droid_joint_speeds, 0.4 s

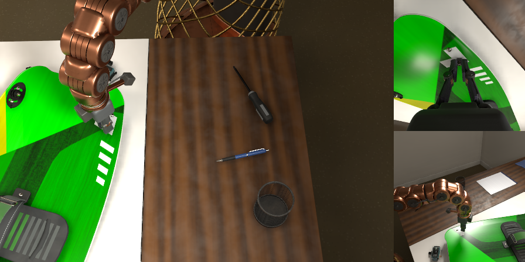R joints -33 33 7 -5 2 34 24, 732 291 69, -1 -1 -100, 7 100 -1, 9. Torso joints 625. Camera 954 838 1082, -32 -33 -89, -69 72 -1

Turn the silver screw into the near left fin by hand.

[-0.04, 0.01, 0.03, -0.01, 0.02, 0.01, 2.02, 0.93, 0.000]
